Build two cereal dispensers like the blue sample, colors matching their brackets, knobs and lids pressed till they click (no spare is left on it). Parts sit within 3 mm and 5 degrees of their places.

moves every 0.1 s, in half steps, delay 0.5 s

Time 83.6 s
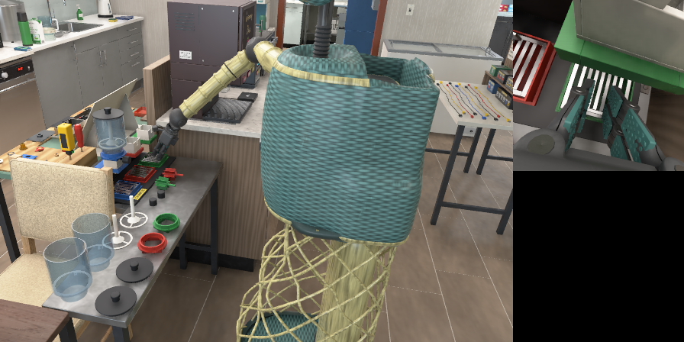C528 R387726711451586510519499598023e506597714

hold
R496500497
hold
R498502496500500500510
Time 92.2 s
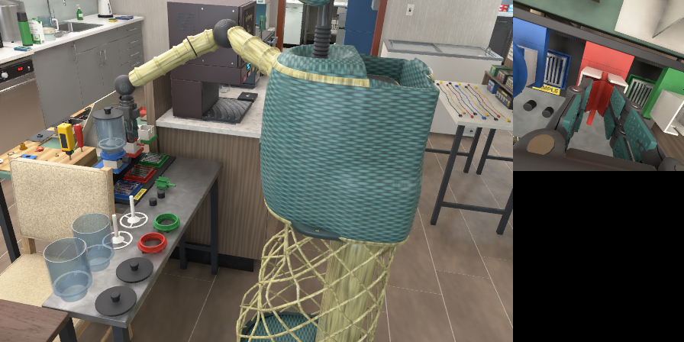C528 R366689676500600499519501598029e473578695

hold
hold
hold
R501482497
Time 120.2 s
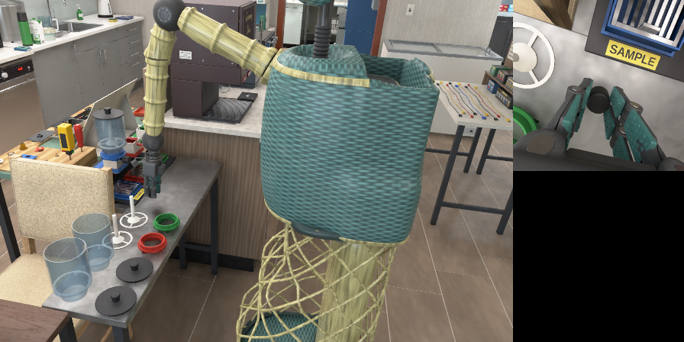C528 R400723622486599502519501598029e430551617

R501458572511500555500
R501458572512500554500
R502458573512502554500
R501454576511500555500
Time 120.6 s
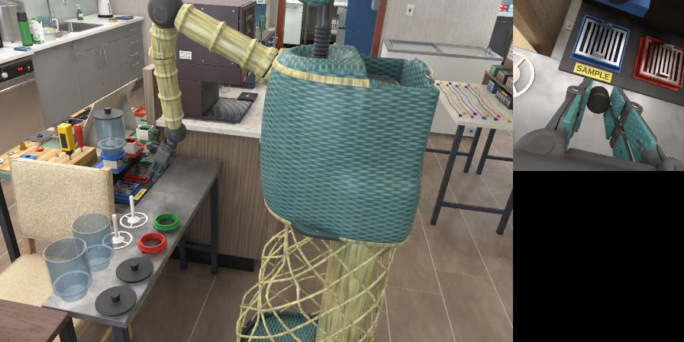C528 R399712637450586509519500598029e430546601

R500454579511500555500
R488462572509500552500
R474470559508500545500e499556564
R459482539507502535500
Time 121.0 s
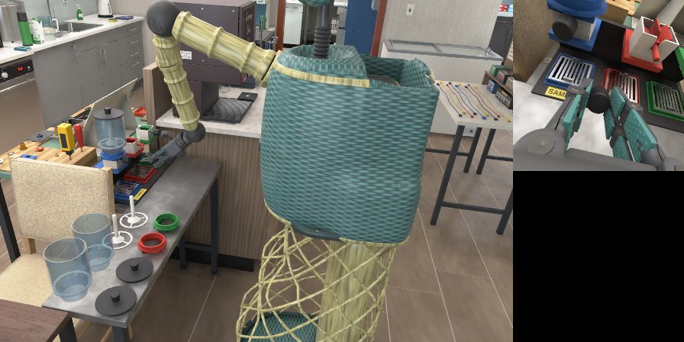C528 R400703650424564514519500598029e427554606

R453492522505502522500
R468498512504502512500
hold
R500502500500500500500
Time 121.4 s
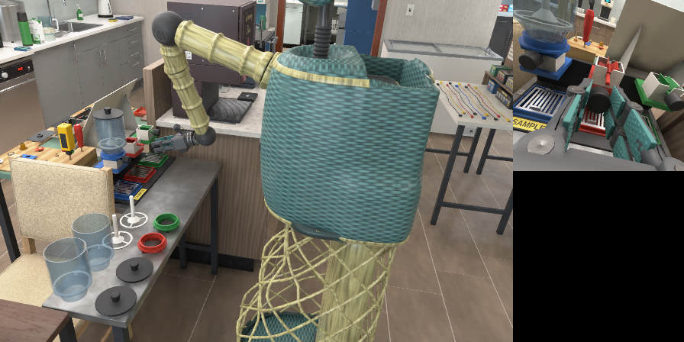C528 R398693667405526518518500598029e426564623

R500500496
hold
hold
hold
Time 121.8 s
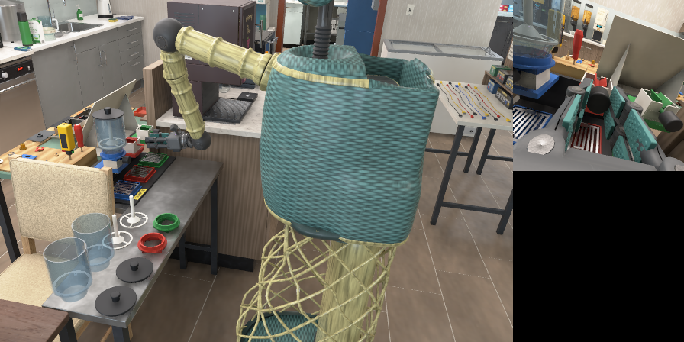C528 R391691672403511519519500598029e426571628

hold
hold
R496510497
R493518499
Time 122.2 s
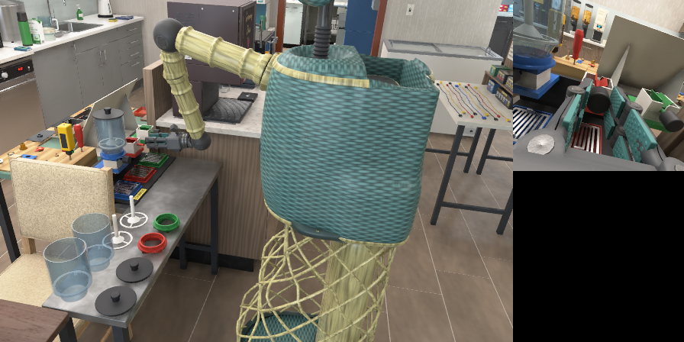C528 R391691671403512519519500598029e426571628

R491522500
R490520503
R489514501
R489506501500498500500
R489500501
R492500502
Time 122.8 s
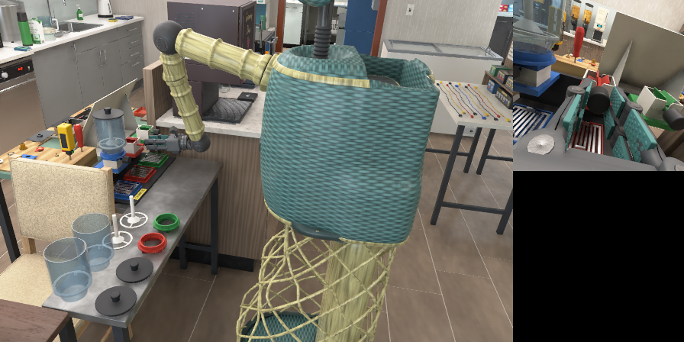C528 R390694671403512519519500598029e426573629

R496502500501500502500
R497504499500500504500
R497504499501500511500
R496504500504500516500
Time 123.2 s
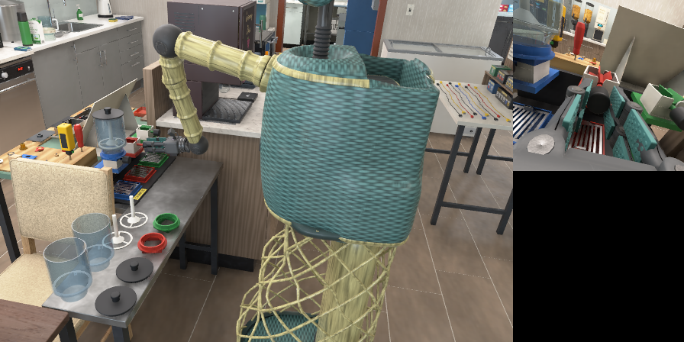C528 R387696672402512518518500598029e425576629

R496502500503500514500
R496500500
R494498501501500502500
R493498499
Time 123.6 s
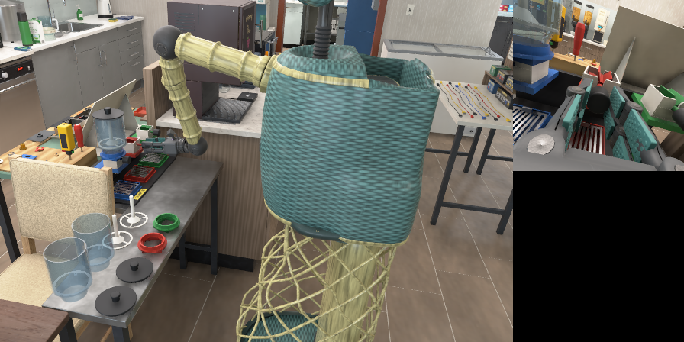C528 R386697672402509518518500598029e425577630

hold
hold
hold
R500498500
